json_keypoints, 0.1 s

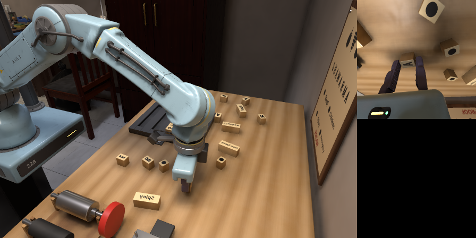R 712 -3 30, 0 0 -100, -16 99 0, 34. Base. Camera 843 -388 449, -32 78 -54, 93 37 -1
{"arm": {"points": [712.2, -3.2, 149.8, 715.8, -29.9, 29.8, 707.3, 23.3, 29.8]}, "base": [0.0, 0.0, 0.000]}

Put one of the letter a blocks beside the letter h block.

{"arm": {"points": [712.1, -3.1, 148.9, 714.7, -22.8, 28.9, 708.4, 16.3, 28.9]}, "base": [-0.1, 0.0, 0.000]}
